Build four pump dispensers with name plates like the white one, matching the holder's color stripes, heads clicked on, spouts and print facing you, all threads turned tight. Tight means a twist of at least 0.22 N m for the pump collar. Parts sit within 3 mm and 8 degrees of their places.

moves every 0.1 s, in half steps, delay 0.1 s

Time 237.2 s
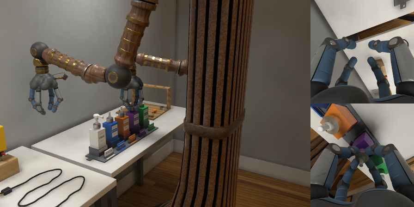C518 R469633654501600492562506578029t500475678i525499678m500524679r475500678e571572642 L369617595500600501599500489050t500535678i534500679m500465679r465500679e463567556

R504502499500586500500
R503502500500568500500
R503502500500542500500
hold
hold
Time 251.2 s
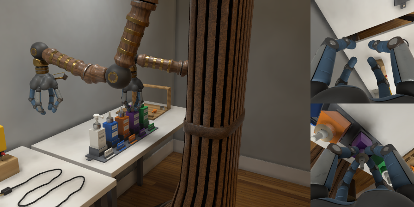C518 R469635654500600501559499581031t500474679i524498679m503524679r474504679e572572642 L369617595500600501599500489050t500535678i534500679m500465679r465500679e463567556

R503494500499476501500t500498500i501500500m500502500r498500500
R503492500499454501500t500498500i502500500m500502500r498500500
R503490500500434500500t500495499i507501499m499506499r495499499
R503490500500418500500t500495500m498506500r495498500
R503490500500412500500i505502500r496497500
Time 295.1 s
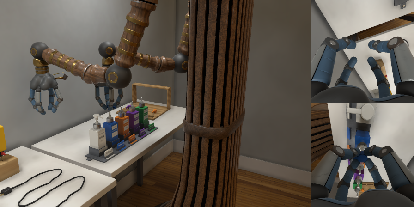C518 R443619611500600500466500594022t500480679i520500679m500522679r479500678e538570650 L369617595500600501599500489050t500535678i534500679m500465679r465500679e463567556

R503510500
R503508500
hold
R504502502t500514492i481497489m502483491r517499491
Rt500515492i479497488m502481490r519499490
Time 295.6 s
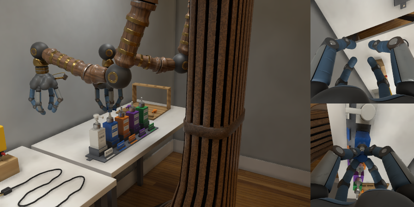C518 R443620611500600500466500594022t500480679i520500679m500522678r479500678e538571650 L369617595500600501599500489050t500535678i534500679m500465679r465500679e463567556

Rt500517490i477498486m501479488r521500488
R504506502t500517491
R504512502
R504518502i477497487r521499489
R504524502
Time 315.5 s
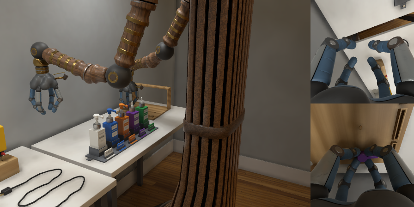C518 R455664763500600500403500474022t500480679i521500678m500521679r480500678e517559686 L369617596500600500599500489050t500535678i534500679m500465679r465500679e464567556

R507442455500484500500
R512438428500474500500
R514440407500468500500
R514446396499464499500
R513452391499460499500
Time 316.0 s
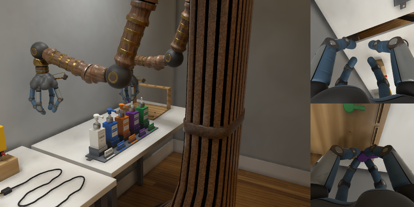C518 R458648743500600501413501451022t500480679i521500678m500521679r480500678e533568670 L369617595500600500599500489050t500535678i534500679m500465679r465500679e463567556

R514454390497454500500
R514454390497450500500
R514454390497446500500
R516454389497444500500i479501489m499477487r520499489
R516454389499444499500
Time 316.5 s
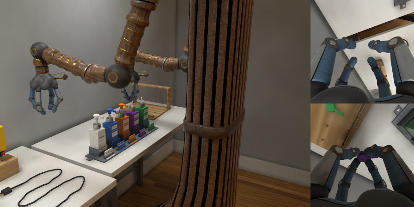C518 R461635713499600501445501416022t500480679i521500678m500521679r480500678e552573660 L369617595500600500599500489050t500535678i534500679m500465679r465500679e463567556

R516454389497444497500
R514454390496446498500
R514456390497448500500
R516458389499454499500
R514458387499460499500
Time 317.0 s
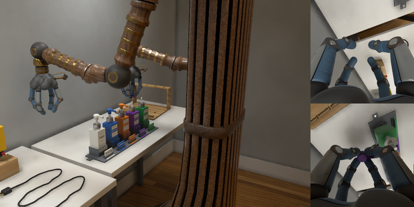C518 R465622682500600501492501400022t500480679i521500678m500521679r479500678e564573655 L369617595500600500599500489050t500535678i534500679m500465679r465500679e463567556

R514462390497464500500
R514472393497470500500
R514482407499476499500
R510494430499482499500
R507502458499490499500
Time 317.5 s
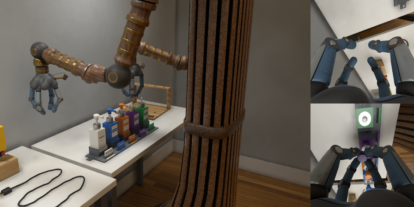C518 R468616656500600501518501402022t500480679i521500678m500521679r479500678e569573654 L369617595500600501599500489050t500535678i534500679m500465679r465500679e463567556

R506502483
R503500497497500500500
hold
hold
hold
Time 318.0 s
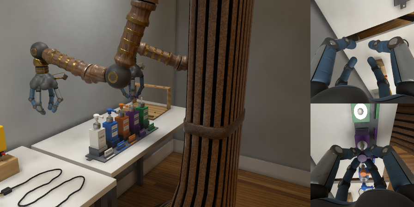C518 R468616654500600500520500402022t500480679i521500678m500521679r479500678e569573654 L369617595500600501599500489050t500535678i534500679m500465679r465500679e463567556

R504498502
hold
hold
Ri480501488m498477486
hold
hold
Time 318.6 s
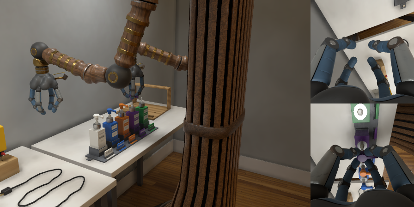C518 R468616654500600500520500402022t500480679i521500678m500521679r479500678e569573654 L369617595500600501599500489050t500535678i534500679m500465679r465500679e463567556

R503508503500504500500
R503516503500508500500
R504514502
R503510500
R503510500
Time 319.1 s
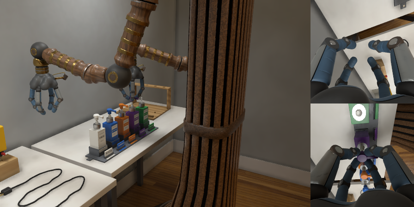C518 R469619654500600500516500401022t500480679i521500678m499521679r479500678e570573654 L369617595500600501599500489050t500535678i534500679m500465679r465500679e463567556

R503512500
hold
hold
R503508500
R503514500
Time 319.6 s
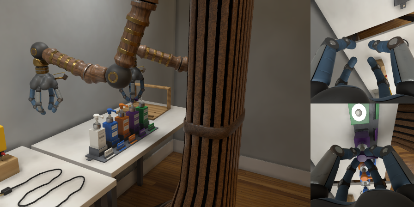C518 R469621654500600500516500401021t500480679i520500678m499521679r479500678e571573654 L369617595500600501599500489050t500535678i534500679m500465679r465500679e463567556

R503520500
R503524500
R503528500i480500489m501478488r521500488
R503530500
hold
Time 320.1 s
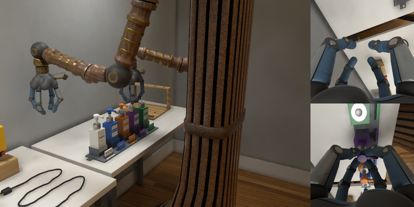C518 R468623654500600500516500401021t500480678i521500677m500520678r480500678e571572654 L369617595500600501599500489050t500535678i534500679m500465679r465500679e463567556

hold
R503518500
R503512500
R503506500
R503502500
hold
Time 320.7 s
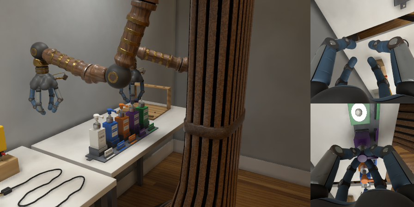C518 R468623654500600500516500401021t500480678i521500678m500521679r480500678e571573654 L369617595500600501599500489050t500535678i534500679m500465679r465500679e463567556

hold
R504500499t500511494i484500492m500483491r516500492
Rt500504498i494500497m500494497r506500497
R503498500t500499500i501500500m500501500r499500500
R503494500t500499500i501500500m500501500
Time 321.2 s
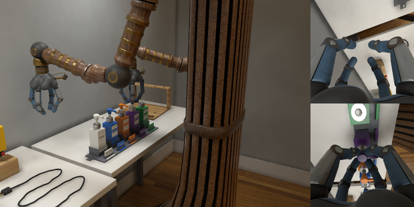C518 R469623654500600500516500401023t500479679i522500678m500521679r479500678e571573654 L369617595500600501599500489050t500535678i534500679m500465679r465500679e463567556

R503476500t500499500i501500500m500501500r499500500
R503458506500502500500t500498499i502500499m500502499r498500499
R506454527500510500500t500494499i505500499m500506499r495500499
R513460554500520500500t500491500i510500500m500510500r491500500
R517482585500530500500i508500501
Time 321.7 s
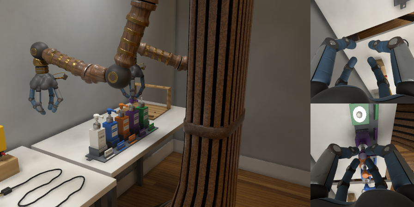C518 R469614658500600500511500401033t500473678i526500678m500526678r475500678e570573654 L369617595500600501599500489050t500535678i534500679m500465679r465500679e463567556

R521506610500538500500m500505501r494500501
R525526617500544500500
R524540615500548500500t500499500
R523552608501554499500
R521560604503558500500
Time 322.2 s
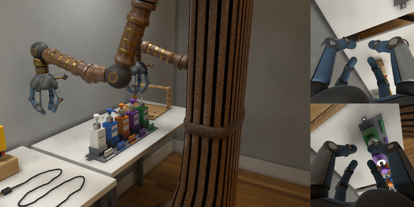C518 R475620688500600499470499405046t500468679i532500679m500533679r467500679e570573654 L369617595500600501599500489050t500535678i534500679m500465679r465500679e463567556

R523564602503560500500
R523566602503560500500
R521566601503558500500
R520566600503554500500
R520568600503548500500
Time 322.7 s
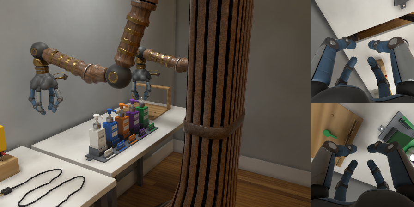C518 R480638717501600499423500436046t500467679i532500679m500533679r467500679e563573657 L369617595500600501599500489050t500535678i534500679m500465679r465500679e463567556

R520566600504542502500
R520564597504534502500
R517560588503528500500
R515546568503520500500
R510532546503514500500
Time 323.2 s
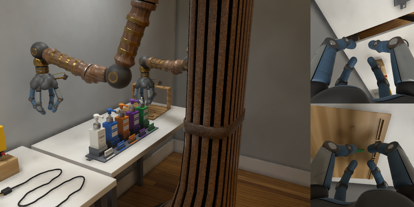C518 R485656743500600499406500466046t500467679i532500679m500533679r467500679e551572665 L369617596500600500599500489050t500535678i534500679m500465679r465500679e463567556

R505516523
hold
R501498499
R501498499501500501500
hold
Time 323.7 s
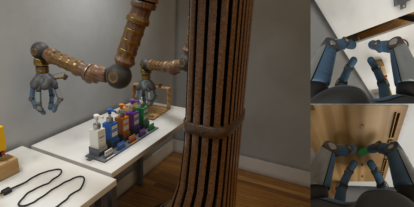C518 R486659748500600500405500470046t500467679i532500679m500533679r467500679e549572666 L369617595500600500599500489050t500535678i534500679m500465679r465500679e463567556

R501502499
R499508499
R499514499
R501520499
R501526499
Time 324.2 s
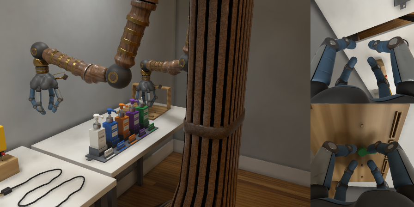C518 R486661748500600500405500470046t500467679i532500679m500533679r467500679e549572666 L369617596500600500599500489050t500535678i534500679m500465679r465500679e463567556

R501524499
R501518499
hold
R501500499
hold
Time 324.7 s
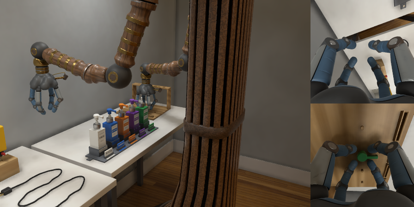C518 R486666748500600500405500470046t500467679i532500679m500533679r467500679e548572667 L369617596500600500599500489050t500535678i534500679m500465679r465500679e463567556

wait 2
R501500499
hold
R499500499
hold
R501498499
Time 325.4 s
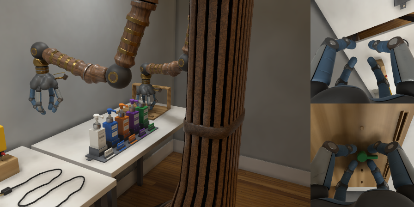C518 R486667748500600500405500470046t500467679i532500679m500533679r467500679e548572667 L369617596500600500599500489050t500535678i534500679m500465679r465500679e463567556

hold
hold
Rt500505500i496500500m500494499r505500500
hold
Rt500505500i495500500m500494500r505500500
Rt500505500i495500500m500496500r505500500
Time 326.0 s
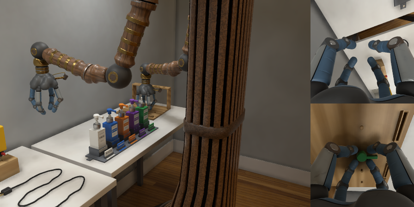C518 R486667748500600500405500470036t500472679i529500679m500528679r472500679e548572667 L369617596500600500599500489050t500535678i534500679m500465679r465500679e463567556

Rt500505500i495500500m500495500r505500500
Rt500505500i495500500m500495500r505500500
Rt500505500i495500500m500495500r505500500
Rt500501500i495500500m500495500r505500500
Rt500499500i495500500m500499500r501500500
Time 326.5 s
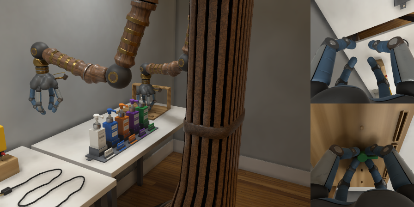C518 R486667748500600500405500470025t500478680i523500679m500522680r477500680e548572667 L369617596500600500599500489050t500535678i534500679m500465679r465500679e463567556

Rt500506497i492500496m500492496r508500496
Rt500513494i485501491m500484491r516500491
Rt500517491i479501487m500478487r523500486
R501488499
R500470497500498500500i480500488
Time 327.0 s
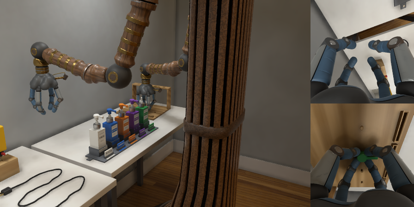C518 R486666748500600500405500470022t500479679i520500678m500521679r479500679e548572667 L369617596500600500599500489050t500535678i534500679m500465679r465500679e463567556

R499450482500488500500
R500430456500474500500
R500420434500460500500
R500420412500450500500
R497424401499438499500
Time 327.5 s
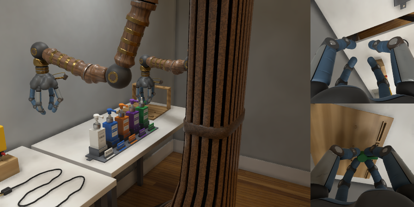C518 R485647734500600501417500444022t500479678i520500678m500521679r479500679e560573659 L369617595500600500599500489050t500535678i534500679m500465679r465500679e463567556

R497426395499428499500
R497428395497422500500e551498487
R497430395497420500500
R494430392499420499500
R496432391499426499500
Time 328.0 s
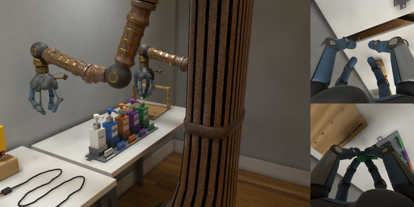C518 R484627705500600501476501403022t500479678i520500678m500521679r479500679e575572654 L369617595500600500599500489050t500535678i534500679m500465679r465500679e463567556

R496438391497434500500
R495450389496444498500
R493470402497458497500
R494490426499472499500
R497500453497484500500
